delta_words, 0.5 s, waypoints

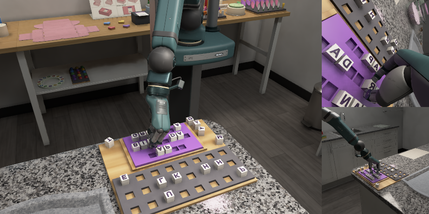R -30 522 625, -35 93 6, 25 16 -96, 8, tips 16 29 124, 15 61 125, 7 43 68. Base. Camera 561, 0 54 84, 100 0 0

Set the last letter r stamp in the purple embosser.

R right 0 open 3t500497500i500503500m500500500
